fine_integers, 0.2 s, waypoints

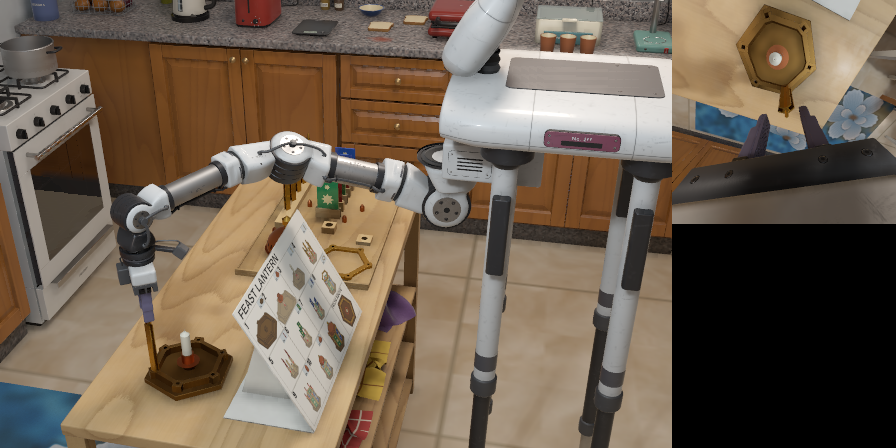R 796 380 186, 0 0 -100, -56 83 -1, 42. Base. Camera 62 1663 1181, 22 -84 -49, -97 -24 -2
79598,37991,18625,-9220,29998,-71,4191,0,0,0

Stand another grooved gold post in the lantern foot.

79066,32185,19896,-4887,31078,-35,4491,-4,-24,1
